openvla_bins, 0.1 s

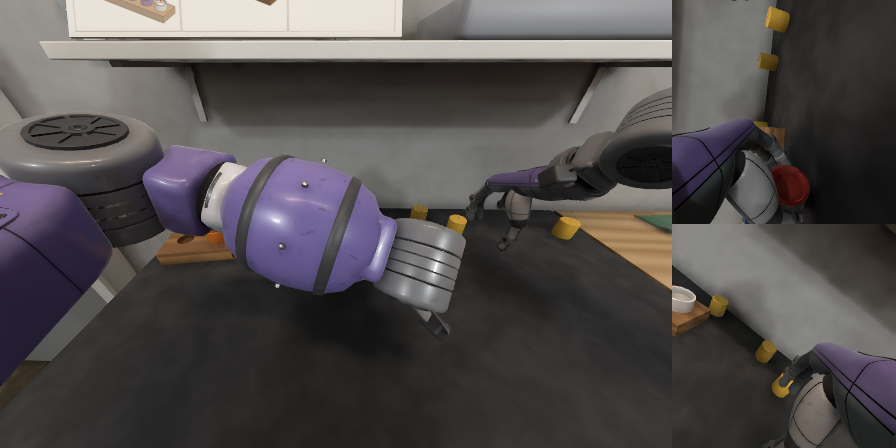R 275 7 406, 0 77 64, -8 -64 77, 65, tips 15 6 124, 24 87 125, 7 86 125, -10 41 66. L 14 80 416, -60 44 67, -44 51 -74, 43, tips 15 -17 124, 24 -74 125, 7 -76 125, -10 -41 58. Base. Head 0 35. Camera 334, 0 -82 -57

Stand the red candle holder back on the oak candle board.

128 128 128 128 128 128 173 128 128 128 128 128 128 128 128 128 128 128 128 124 122 123 126 130 123 75 128 128 128 128 128 128 128 128 128 128 128 128 128 128 128 128 128
